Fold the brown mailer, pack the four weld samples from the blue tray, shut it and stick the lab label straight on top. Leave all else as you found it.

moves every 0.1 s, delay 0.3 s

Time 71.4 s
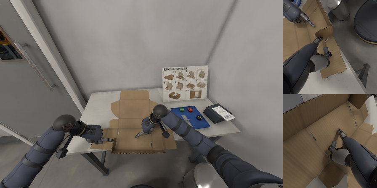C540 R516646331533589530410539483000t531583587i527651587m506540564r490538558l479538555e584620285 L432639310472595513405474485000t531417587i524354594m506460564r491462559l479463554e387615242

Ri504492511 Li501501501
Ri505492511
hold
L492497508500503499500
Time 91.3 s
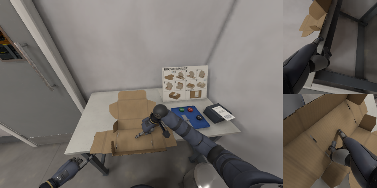C540 R516646331533590530410539482000t531583587i528650587m506540564r490538558l479538555e584620286 L412667292495578563425539446000t531417587i527357596m506460564r491462559l479463554e427625181

L502481504499503500500i499502503
L502480505498504501500i498503504
Ri499492511 L502479506498505501500i498501501
L504476509497506502500i498498498
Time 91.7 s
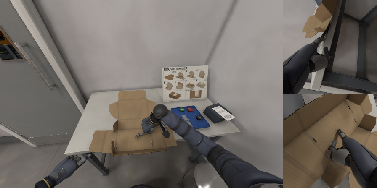C540 R516646331533590530410539482000t531583587i528650587m506540564r490538558l479538555e584620286 L412660292495578563425538446000t531417587i527357597m506460564r491462559l479463554e425623180

L508471515496508503500i498494494
L514469519495509504500i498493491
L517469520495510504500i499493491
L521471518495510504500i501495493
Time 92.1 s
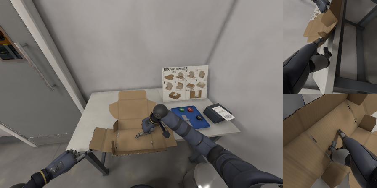C539 R516646331533590530410539482000t531583587i527650588m506540564r490538558l479538555e584620286 L414649295498580560419534452000t531417587i526359600m506460564r491462559l479463554e417622181

Ri500492511 L524473516495510505500i503498496
L527476515495509506500i504501501e477500537
L529480513495508506500i504505506
Ri500492511 L530487509494506505500i502506508
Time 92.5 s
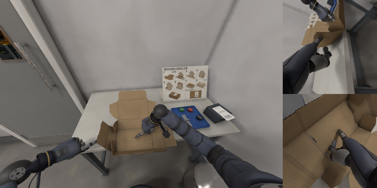C540 R516646331533590530410539482000t531583587i527650588m506540564r490538558l479538555e584620286 L421638302500584554412526461000t531417587i525353592m506460564r491462559l479463554e402621193

L528496505492503502500i499507508
L526502503491500502500i496506506
L525504502492500504500i494502502
L524504502492500507500i494496496
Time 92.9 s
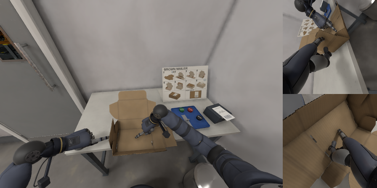C540 R516646331533590530410539482000t531583587i528650587m506540564r490538558l479538555e584620286 L434629306498589546406514470000t531417587i529358599m506460564r491462559l479463554e393620209

L520506502492500511500i497493492
L516507503491500513500i501491490
L513507503491500514500i506492489e511505539
L504502502i511493491e506502523
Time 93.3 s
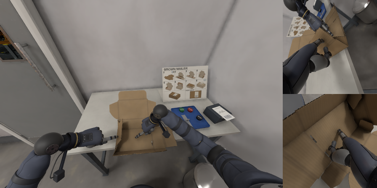C539 R516646331533590530410539482000t531583587i528650588m506540564r490538558l479538555e584620286 L445631307491593535405502469000t531417587i522360601m506460564r491462559l479463554e393622222

L491493500501500498500i510497495
L479488498504500492500i510498495
Ri499492511 L472489497505500492500i508499496
L468492497503499495500i502499498
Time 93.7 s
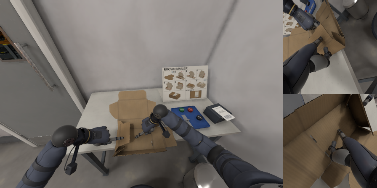C540 R516646331532590530410539482000t531583587i528650587m506540564r490538558l479538555e583620285 L447632307478594526406486469000t531417587i527352591m506460564r491462559l479463554e395623236

Ri499492511 L466496496499497497500i495498497e488489477
L466499495496495498500i491497496e491490481
Ri500492511 L466500494495494499500i490499499e491490484
L466499493494492500500i496501501e490489487
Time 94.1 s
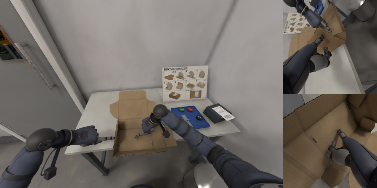C539 R516646331533590530410539482000t531583587i527650588m506540564r490538558l479538555e584620286 L435628305487594531406498467000t531417587i534352590m506460564r491462559l479463554e388619225

L465496494492488500500i501502503e490489492
L469489500491485500500i503502503e490489503
Ri501492511 L476481508492484500500
L482475514492483500500i501500500
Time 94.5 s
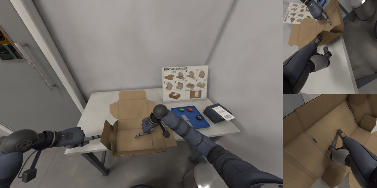C540 R516646331533590530410539482000t531583587i527650588m506540564r490538558l479538555e584620286 L420627302486596522410497457000t531417587i524352592m506460564r491462559l479463554e384614217

L484472517492483500500i500501501
L488477515495487500500
Ri500492511 L495489508498494500500i500501501
Li500502502
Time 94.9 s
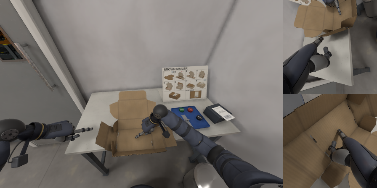C540 R516646331533590530410539482000t531583587i528650588m506540564r490538558l479538555e584620286 L410618304483598506423491437000t531417587i527354593m506460564r491462559l479463554e379609223

Ri499492511
Ri499492511
Ri499492511 Lt494536530i496538526m500494537r499498535l501502526
Lt489574538i494549528m499450561r496456562l498485549
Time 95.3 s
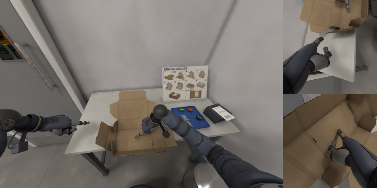C540 R516646331533590530410539482000t531583587i528650588m506540564r490538558l479538555e584620286 L408614307483599502428489431000t531417587i527356596m506460564r491462559l479463554e376605230

Ri499492511 Lt486578531i495533520m497439554r496437556l493447549
Lt488563509i498507505m498449523r498441526l492432522
Li500498501m501480502r501471502l496451499
Lt497515497m501487499r501488498l499480493
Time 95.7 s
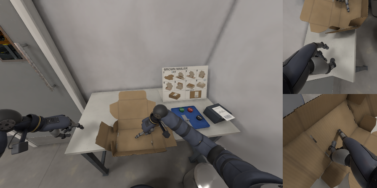C540 R516646331533590530410539482000t531583587i527650588m506540564r490538558l479538555e584620286 L408614307483598502428489431032t525464622i522395622m503437617r488444612l477459594e376605229

Ri500492511 Lt499506498i500499500r500491499l500493496
hold
Lm500498500
Lt500501500
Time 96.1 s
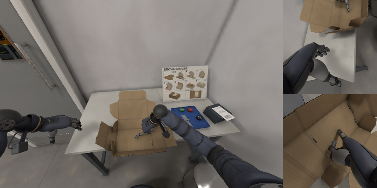C540 R516646331533590530410539482000t531583587i527650588m506540564r490538558l479538555e584620286 L408614307483598502428489431096t515510624i521396625m504398625r488398622l472399604e376606229

Ri501492511
hold
L504500512497496500500t500488501i500508501m500509500r500509500l500508504
L512498531493490500500i500512501m500512500r500512500l500511505e504497544
L519496545490486500500t500488501i500514501m500512500r500511500l500511504e507492561
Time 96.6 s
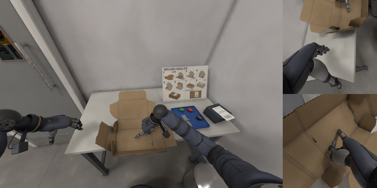C540 R516646331533590530410539482000t531583587i528650588m506540564r490538558l479538555e584620286 L408614307483598502428489431096t515512623i521394624m504394625r487393622l472398604e376606229

L521496549489485500500t500488500i500512500m500512500r500511500l500511502e509485562
Ri500492511 L520496548490484500500t500487500i500512500m500512500r500511500l500513501e511481558
Ri499492511 L520496547490484500500t500488500i500511500m500512500r500511500l500513500e515479555
Ri499492511 L520496548490484500500t500489500i500512500m500512500r500511500l500505500e519477552
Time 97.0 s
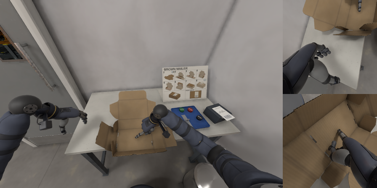C540 R516646331533590530410539482000t531583587i528650588m506540564r490538558l479538555e584620286 L413613317483598490437482424080t515500624i521406625m504405625r488404622l472409608e378604245

Ri499492511 L520496548490485500500t500494500i500507500l500499500e522474549
L520497548490485500500t500493499m500501499r500507500l501500500e528477547
L520497548490484500500t500499500i500503500m500503500r500503500l500503500e535479545
Ri499492511 L519498547490484500500t500497500i500503500m500504500r500505500
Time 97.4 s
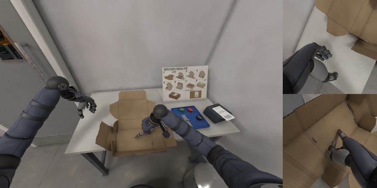C540 R516646331533590530410539482000t531583587i528650588m506540564r490538558l479538555e584620286 L423610340488594468459466415047t515484625i521423625m504422625r488420622l472423609e384594270

L519498547491485500500t500493499i500505499m500503500
Ri500492511 L522499543492486500500t500499500i500501500m500502500
L527500537493488500500t500493499i500504500m500502500
L532502529494491500500t500501500i500499500m499500500
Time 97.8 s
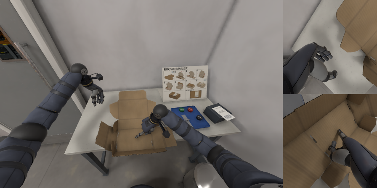C540 R516646331533590530410539482000t531583587i527650588m506540564r490538558l479538555e584620286 L431608359498588452480452414039t515480624i521427625m504426625r488426622l472425609e399584290

L541504516497495500500t500502500i500499500m500501500
Ri501492511 L547506506499498500500t500504501
L549507502
L549506501
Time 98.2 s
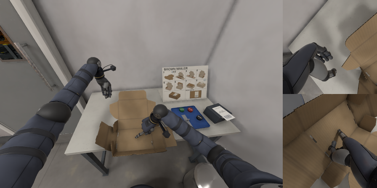C540 R516646331533590530410539482000t531583587i527650588m506540564r490538558l479538555e583620286 L444607373506582443494443418032t515476624i521429625m504427625r488427622l472425609e421571304

L550506501
Ri500492511 L544506501e525494502
L525503501e512494500
L506501501e501498499
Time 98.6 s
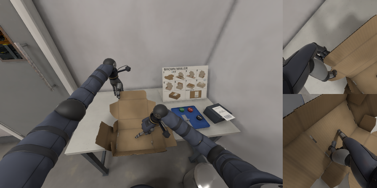C540 R516646331533590530410539482000t531583587i528650588m506540564r490538558l479538555e584620286 L465609373506582443494443418036t515479624i521428625m504428625r488427622l472425609e434570306

Ri499492511
hold
Ri499492511 L500501501500500500500
L501501501t500498500i500501500m500501500r500503500l500502500
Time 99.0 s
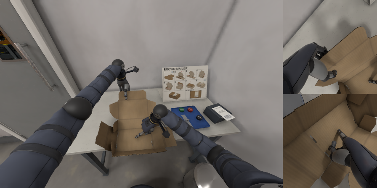C540 R516646331533590530410539482000t531583587i528650588m506540564r490538558l479538555e583620286 L474610373506582443494443418036t515479624i521428625m504428625r488427622l472425609e441568307

L503502501t500494500i500504500m500504500r500506500l500505500
Ri500492511 L506502501m500504500l500505500
L508502501t500495500i500504500m500504500r500506500l500505500
Ri501492511 L508502502t500495500i500504500m500504500r500506500l500505500e504495500
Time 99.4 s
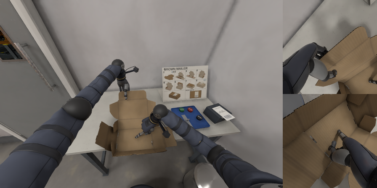C540 R516646331532590530410539482000t531583587i527649589m506540564r490538558l479538555e584620286 L474610373506582443494443418034t515478625i521428625m504429625r488429622l472426609e441568307

L506502502t500496500i500504500m500504500r500506500l500505500e502494500
Lt500496500i500505500m500504500r500506500l501506500
Lt500496500i500505500m500504500r500506500l501506500
Lt500495500i500505500m500504500r500506500l500505500
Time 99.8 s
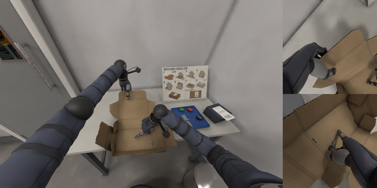C540 R516646331532590530410539482000t531583587i527649589m506540564r490538558l479538555e583620286 L478611373506582443494443418022t515471625i521434625m504434625r488437622l472433609e443567307

Lt500495500i500505500m500504500r500506499l500505500
Lt500495500i500505500m500504500r500506499l500505500
Lt499495500i500505500m500505500l500505500
Ri500492511 Lt499495500i500505500m500505500r500502500l500505500
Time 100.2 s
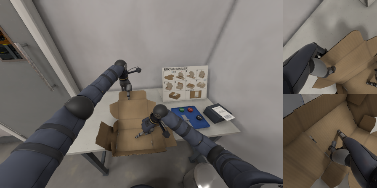C540 R516646331532590530410539482000t531583587i528649590m506540564r490538558l479538555e584620286 L478611373506582443494443418011t516466625i521440625m504439625r488444622l472440609e443567307

L500498496503500500500t500495500i500505500m500505500
Ri499492511 L501493489507500501500t500500499i500501500m500505500
L500491484509499501500t501495499i500503499m499500500l500503500
L500490481511499501500t502483493i499509496m500502498r500502499
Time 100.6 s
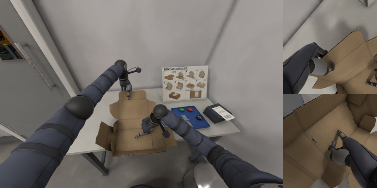C540 R516646331532590530410539482000t531583587i528649589m506540564r490538558l479538555e583620286 L478611373506582444494444417001t515461625i521445626m504445625r487448622l472446609e443567307

L501488476513499501500t503472488i499515494m500504497r501503499e460510490
L501487472514499501500t503468484i498518492m501507496r501504498l501502499e460505489
L501488469515500501500t503470485r501505498
L502490468516500502500
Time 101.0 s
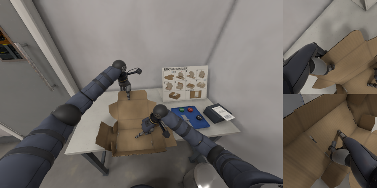C540 R516646331532590530410539482000t531583587i527649589m506540564r490538558l479538555e584620286 L478606366505590458496458409000t516459624i521446626m504446625r487448622l472449610e429575305

L502492468516499502500
Ri501492511 L502495469515499502500
L502497469515499502500
L502498468515498502500
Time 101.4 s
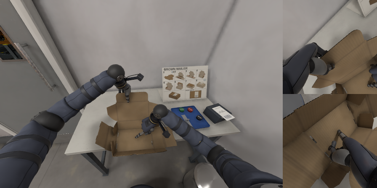C539 R516646331532590530410539482000t531583587i527649589m506540564r490538558l479538555e584620286 L479600354503598481497482402000t516458624i522446626m505447625r488449622l472449609e414577300

Ri502492511 L502498467515498501500
L501500474512499501500
L500502488
Rl499500500 L500504498501499501500
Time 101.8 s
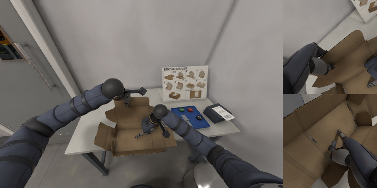C539 R516646331532590530410539482000t531583587i527649589m506540564r490538558l479538555e583620286 L480597340501600506499506400000t516458624i522446626m505447625r488448622l472449609e407581296

L500506501
Ri503492511
Rl499500500 L499506502t502471486l502502499
hold
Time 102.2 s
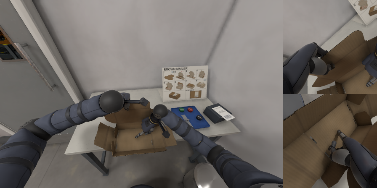C539 R516646331532590530410539482000t531583587i527649590m506540564r490538558l478538554e583620286 L481597335500599515499515401000t516458624i522446626m505447624r488449622l472449609e405582294

Ri503493510l500499500
Ri504493509l502500500
L500507501499500500500t501471486r501505497l501501500
R503508501i503491511e496499498 Le498498498
Ri503492511e497495496 Le497496496
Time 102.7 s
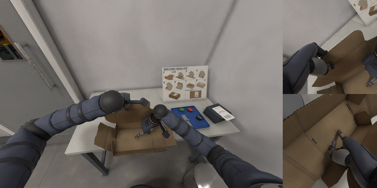C539 R516646331532590530409539482000t531583587i527649590m506540564r490538559l477537554e583620286 L481597336500599515499515401000t516458624i522446626m505447624r488449622l473449609e405583294

Re498490496 L499507502e498495495
Rl499500500e499487496 Le498495494
Ri502492511e499486495 Le498493494
Re499486495 Le498493494
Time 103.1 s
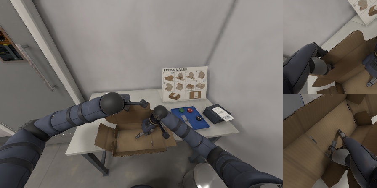C539 R516649331533590530410539483000t531583587i528650588m506540564r490538559l479538554e583622285 L481600335500599515499515401000t516458624i522446626m505447624r488449621l473449609e404584294

R503507501e498488496 Le498494495
Rl501500500e498491498 L500506501e499496496
Le500499497
Ri501492511
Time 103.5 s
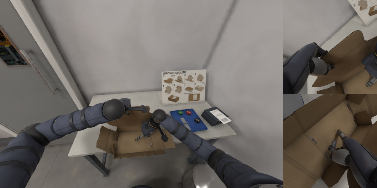C539 R516656331533590530410539483000t531583587i528649589m506540564r490538559l478537554e584623282 L481608336501599515499515401000t516458624i522446626m505447624r488449621l473449609e403588292

Rl501500500
Li497519491m500506497r500504498l500502499
hold
hold
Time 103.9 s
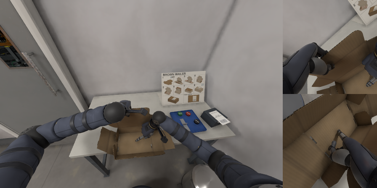C539 R516659331533590530410539482000t531583587i527649589m506540564r490538559l478538554e584623281 L481610336501599515499515401000t516458624i522446626m505447624r488449621l473449609e403588291

R503487502i502492511l499500500
R504466501
R505456498501501497500i501497504
R510458492500503499500i499503496l501500500
R523471480499506502500i498504495 L500506500
R535485470498509505500e535500471
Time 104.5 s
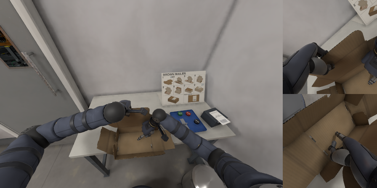C540 R517652331535589530411541483000t531583587i529641600m506540564r490538559l478537554e584621283 L481610335501599515499515401000t516459624i523446626m505447624r487449621l472449609e403588290

R541495465497510507500i499500500e543499457
R542499464497510507500e547493450
R541500463498511507500e549485445
R539501464498511507500
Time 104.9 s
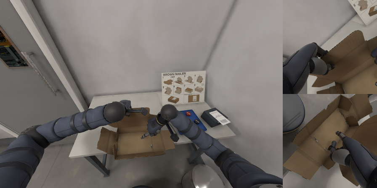C540 R526639323534590527408538490000t531583587i527645596m506540564r490538559l478538554e592619280 L481610335501599515499515401000t516459624i523446626m505447624r487449621l472449609e403588290

R533506469498509507500e545467445
R527512474499507506500e535466448
R524516477499506506500e521473445
R522526478500506507500e505486436 Lt501471486i496519490m500505498r501505498l501502499
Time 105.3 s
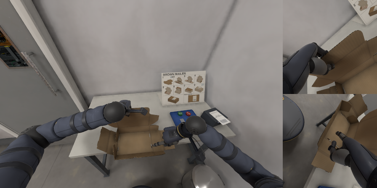C540 R542638308528594520404528502000t531583587i527644597m506540564r490538559l478538554e613613256 L481610335501599515499515401000t516459624i523446626m505447624r487449621l472449609e403588290

R520537479502506507500e494493434
R511537488501504504500e490502459
R498531500
R490527509500500500500
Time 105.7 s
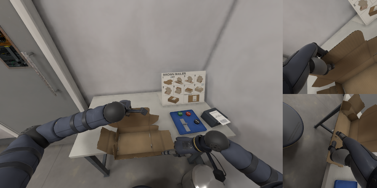C540 R554646295518597516402516513000t531583587i527644597m506540564r490538559l478538554e623602231 L481610335501599515499515401000t516459624i523447626m505447624r487449621l472450609e403588290

R489525511
R495512513
R502496517
R502487521500499499500 Li496520490l501501500
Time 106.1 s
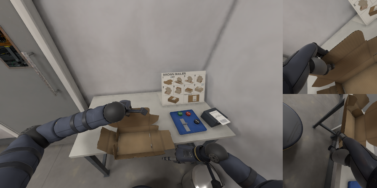C540 R555660294515597517402512517000t531583587i527644597m506540564r490538559l478538554e619605222 L481610335501599515499515401000t516459624i524447625m504447624r487449621l473450609e403588290

R498485523499498498500
R493485522499497497500
R488485520499497497500i499502497 Li500518492l502502499
R482485518499498496500i498503495e487515533
